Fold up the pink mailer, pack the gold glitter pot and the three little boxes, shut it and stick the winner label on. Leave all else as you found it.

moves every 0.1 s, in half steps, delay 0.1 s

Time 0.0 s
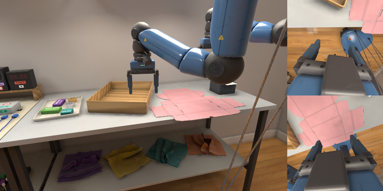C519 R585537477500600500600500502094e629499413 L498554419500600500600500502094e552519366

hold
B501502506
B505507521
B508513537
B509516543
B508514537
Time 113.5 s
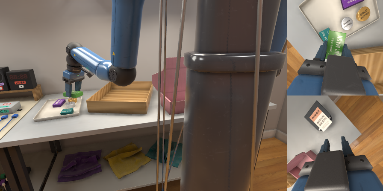C519 R638540485516591538593500462040e603529400 L409567460475596513548501588049e480529402

L607496538498570495500
L605498546500570496500
L605500544499572497500
L609500534499572497500
L614502515501566496500
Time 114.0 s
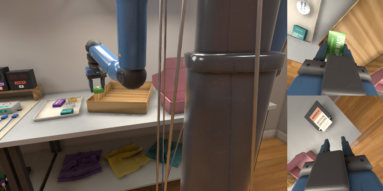C519 R638540485516591538593500462040e603529400 L438566471490597523592501539049e489530396

L617502497501558496500
L615502477501552498500
L612502463501550498500
L609502455501546498500
L609502453501544498500
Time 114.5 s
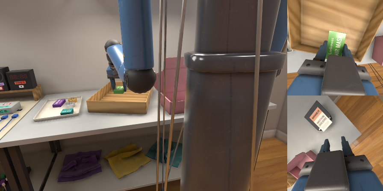C519 R638540485516591538593500462040e603529400 L469566467503597525599500488049e495529382

L609502453501546498500
L609502453501546496500
L611502460501550496500
L614500470501558496500
L613498483501566496500
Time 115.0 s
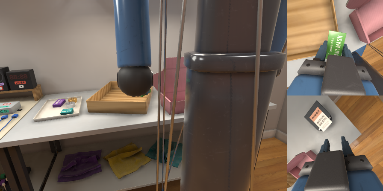C519 R638540485516591538593500462040e603529400 L499567456515596522584499446049e493526365

L614498493501568496500
L614500504503560497500
L615502511503550497500
L616506516501536496500
L616510522500526496500
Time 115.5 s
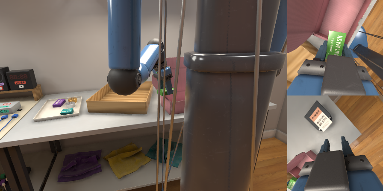C519 R638540485516591538593500462040e603529400 L530567456526596513544500410049e484528375

L615510524501520498500
L614510526501518498500
L607510523501516498500
L593508520501514498500
L563506513501510498500
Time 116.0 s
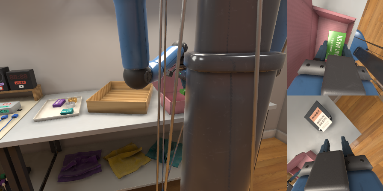C519 R638540485516591538593500462040e603529400 L560570463529595508527500404049e493530396

L533502508501506498500
L512500502
hold
hold
hold
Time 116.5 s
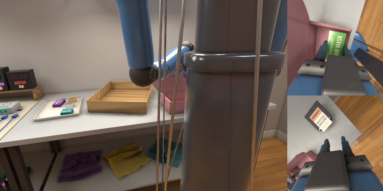C519 R638540485516591538593500462040e603529400 L567571464530595507523500403049e498529401

hold
hold
L498532499
L494566498
L494578498
L498574499
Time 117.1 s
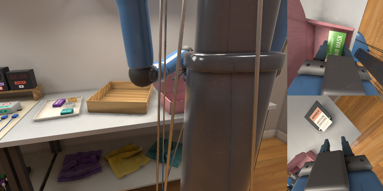C519 R638540485516591538593500462040e603529400 L566580464530595507523500403049e497530400

L500554500
L500530500500500500512
hold
L500502500
hold
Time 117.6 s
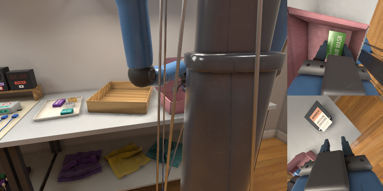C519 R638540485516591538593500462040e603529400 L566591464530595507523500403049e497530400

hold
L498498499
hold
hold
hold
L500448500
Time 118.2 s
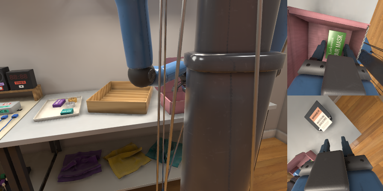C519 R638540485516591538593500462040e603529400 L566591464530595507523500403061e497530400

L498398499500500500510
L482390496500498500500
L459408491500496500500
L423446482500494500500
L394480475500490500500
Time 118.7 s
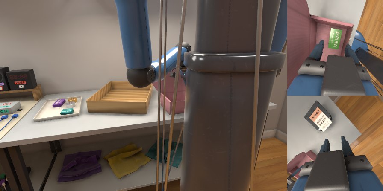C519 R638540485516591538593500462040e603529400 L560568463530595508525500403071e493530395

L382496473500490500500
L379498474500490500500
L379498476499486502500
L380500478499482502500
L379502487499472502500
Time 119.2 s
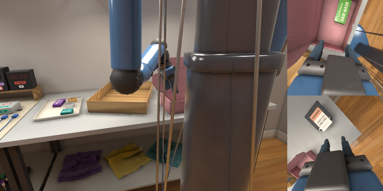C519 R638540485516591538593500462040e603529400 L530566456530595510534500406071e485529378

L377504497499462502500
L379504510499460502500
L380502523501462503500
L384500542501468503500
L388500554499472502500
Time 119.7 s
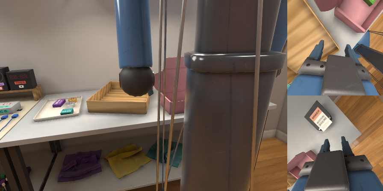C519 R638540485516591538593500462040e603529400 L494567458524595520565499424071e496527371

L390500561499474502500
L391498562499474502500
L389496557499474502500
L386496547499474502500
L382498524501470503500
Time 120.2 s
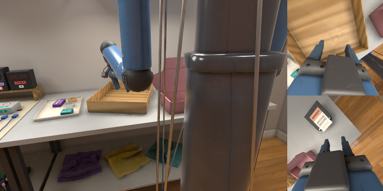C519 R638540485516591538593500462040e603529400 L464566473519595525581499442071e491530393

L380498500501464503500
L384498474499462502500
L387498453499462502500
L390500441499462502500
L390500440499460502500
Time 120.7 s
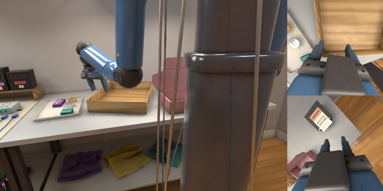C519 R638540485516591538593500462040e603529400 L433566468510595529596499471071e484530399

L389502448499458502500
L386506455499456502500
L394514463499460502500
L409520470499466502500
L438514479499476502500
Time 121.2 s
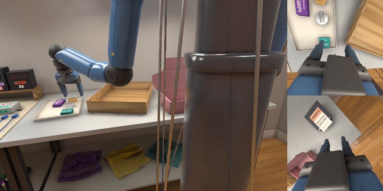C519 R638540485516591538593500462040e603529400 L406568456499595531600499506071e476528401

L468506488500486500500
L489502496
L496500499499498502500
hold
hold
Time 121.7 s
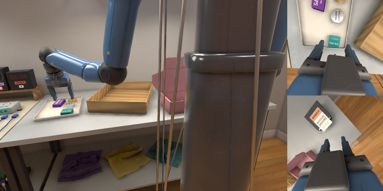C519 R638540485516591538593500462040e603529400 L397570452495595530598500518071e472528402

L500532500500498500500
L500560500500496500500
L502566501
L500562500502498501500
L500556500
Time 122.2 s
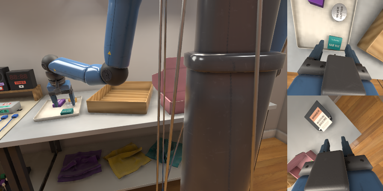C519 R638540485516591538593500462040e603529400 L397582453494595530598500520071e473528401

L500546500
L500526500
hold
hold
L500498500500498500496
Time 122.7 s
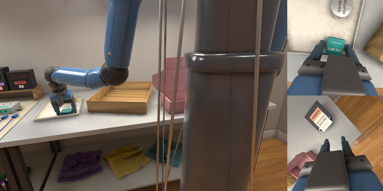C519 R638540485516591538593500462040e603529400 L397590453494595531598500520071e473528401

hold
hold
hold
L500500500500502500496
hold
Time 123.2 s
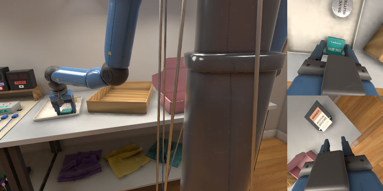C519 R638540485516591538593500462040e603529400 L397590453494595531598500521063e473528401

L500500500500500500496
hold
L500500500500500500496
hold
L500498500500500500496
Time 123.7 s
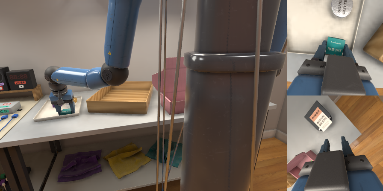C519 R638540485516591538593500462040e603529400 L397591453494595531598500520055e473528401

hold
L501498498500500500496
hold
L500500500500500500496
hold
hold
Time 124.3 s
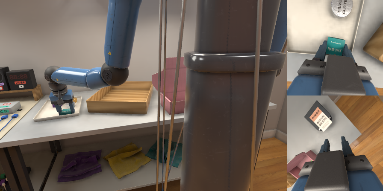C519 R638540485516591538593500462040e603529400 L397591453494595531598500520051e473528401

hold
L500460500
L502420501
L514404503498500499500
L531406509497500497500
L565432520493502495500
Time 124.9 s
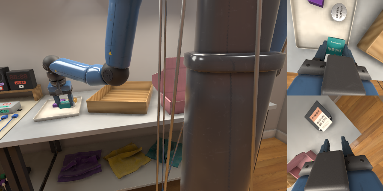C519 R638540485516591538593500462040e603529400 L398576453493595530598500521051e474528401

L598464530489504494500
L613486540489504494500
L615496547491502495500
L610498554493502497500
L609500558494502500500
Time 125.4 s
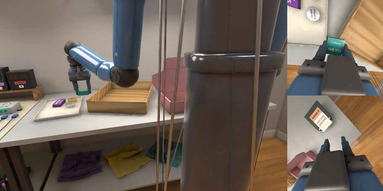C519 R638540485516591538593500462040e603529400 L423566462498597522598498519051e483529399

L610502554496500500500
L613502547497500501500
L618502521497500501500
L620502494499500502500
L616502469
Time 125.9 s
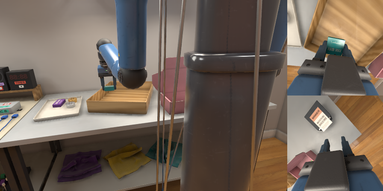C519 R638540485516591538593500462040e603529400 L457566475495598517598501519051e491530392

L613502450502498501500
L610504441502498501500
L607504438502500501500
L610504441502500501500
L613502450502500501500
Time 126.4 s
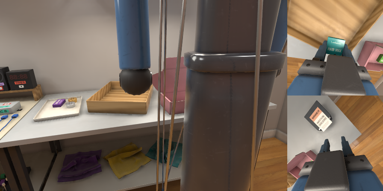C519 R638540485516591538593500462040e603529400 L485567463493598519598503520051e492528374

L616500469504498500500
L620500487507498498500
L622502505509498499500
L622502522509498499500
L618506540505500498500
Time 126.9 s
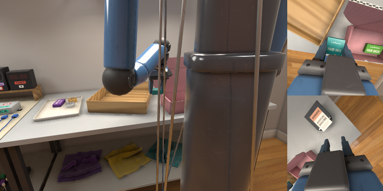C519 R638540485516591538593500462040e603529400 L520567457491596526597503522051e482529381

L613510551503500497500
L611512557503500497500
L606512559503500497500
L599510556503500497500
L589508548
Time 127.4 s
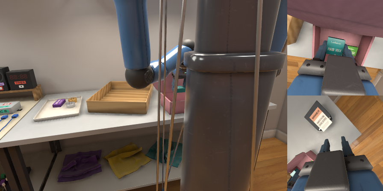C519 R638540485516591538593500462040e603529400 L547569470492595529597501523051e497530398

L560506533503500499500
L532504518
hold
L502500501
L500498500
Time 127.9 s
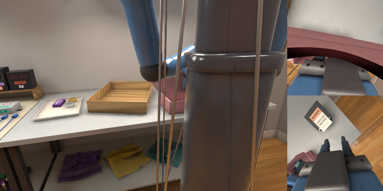C519 R638540485516591538593500462040e603529400 L561571478493595530597500523051e507527407

hold
hold
hold
hold
hold
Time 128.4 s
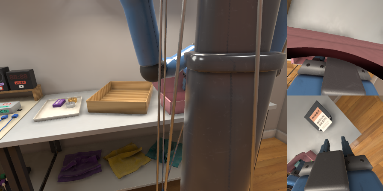C519 R638540485516591538593500462040e603529400 L561571478493595530597500523051e507527408

hold
L501534498
L501568496
L501578496
L501572498
L498554499
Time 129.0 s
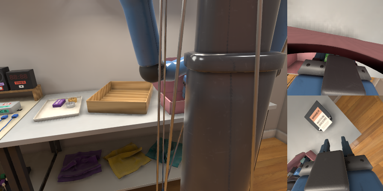C519 R638540485516591538593500462040e603529400 L562585478492595530597501523051e507528407

L500530500501500498513
L501512498
hold
hold
hold
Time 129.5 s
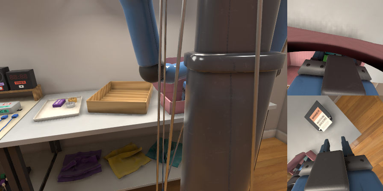C519 R638540485516591538593500462040e603529400 L562591478493595530597500523064e506528407

hold
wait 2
L500448500
L498398499500500500497
L484390492
L464408482497500501500
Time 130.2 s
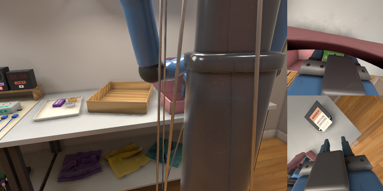C519 R638540485516591538593500462040e603529400 L560574477494595530597499523064e505528406

L434444465
L406480450497500503500
L393496443
L393498443497500501500
L392498447497502503500
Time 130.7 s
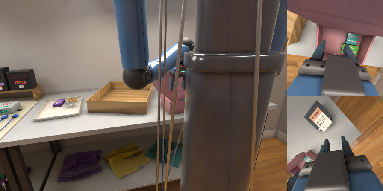C519 R638540485516591538593500462040e603529400 L536566464493596528597500523061e488530390

L390498452497502503500
L387502466493502502500
L384504480491502501500
L382502496491502501500
L382502511493504502500
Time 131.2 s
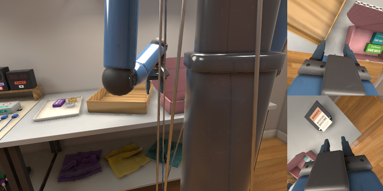C519 R638540485516591538593500462040e603529400 L505567456494597522598502520061e483527369

L384502529496504500500
L388500543496502500500
L390498553
L392498555498502499500
L390498555
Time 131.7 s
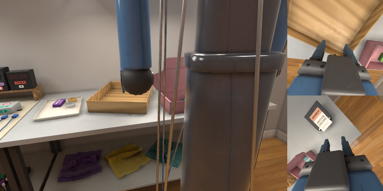C519 R638540485516591538593500462040e603529400 L477567465495598519598501517061e493528376

L389496552498502499500
L386496547498502499500
L383496537498502499500
L380498523501502498500
L380498513504502500500
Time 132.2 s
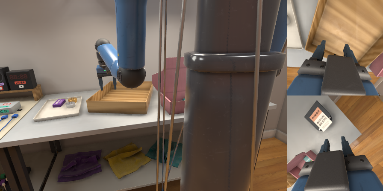C519 R638540485516591538593500462040e603529400 L446566477498598517599499515061e488530399

L380498502504502500500
L377500497504504500500
L378504501506504500500
L379506508506502500500
L381510515507500503500
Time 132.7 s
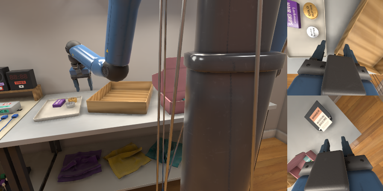C519 R638540485516591538593500462040e603529400 L410567477501597523599496512061e468525412

L382514524509500505500
L384518529509500505500
L387522528509500505500
L403532526507500505500
L419538523
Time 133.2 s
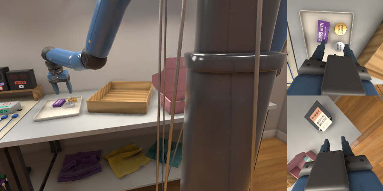C519 R638540485516591538593500462040e603529400 L379574483498595530599498511061e447513422

L445528516501500503500
L471514508
L490506505501500503500
hold
hold
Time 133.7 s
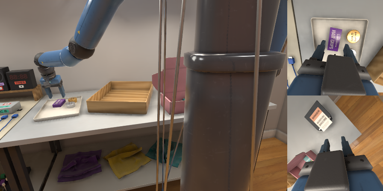C519 R638540485516591538593500462040e603529400 L371579485497595531599500511061e439506426

hold
L499526502
L499550504
L497552503
L497544501
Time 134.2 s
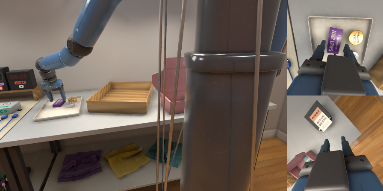C519 R638540485516591538593500462040e603529400 L371586486497595531599500511061e437504427

L500524500
hold
hold
L500500500500500500496
hold
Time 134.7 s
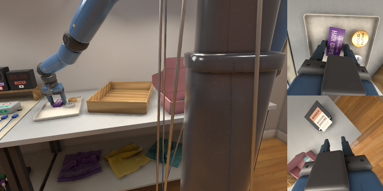C519 R638540485516591538593500462040e603529400 L371590486497595531599500511061e433499429

hold
L501500498500500500496
hold
L500498500500500500496
L500498500
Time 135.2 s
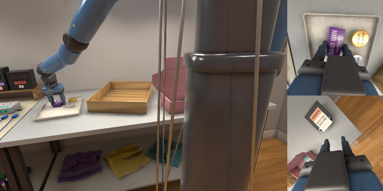C519 R638540485516591538593500462040e603529400 L371590486497595531599500511049e433499429

L500500500500500500496
hold
L500498500500500500496
hold
L500500500500500500496
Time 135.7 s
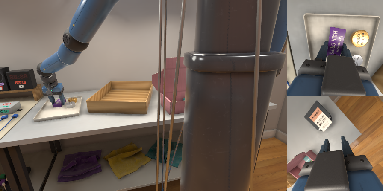C519 R638540485516591538593500462040e603529400 L371590486497595531599500511044e433499429

hold
hold
L502474501
L507450498
L515442495500502500500
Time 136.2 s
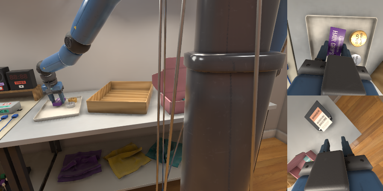C519 R638540485516591538593500462040e603529400 L371587486497595531599500511044e435501428

L533440491500504500500
L552440487500506500500
L574450481501514498500
L593460475501524498500
L606470474501532498500
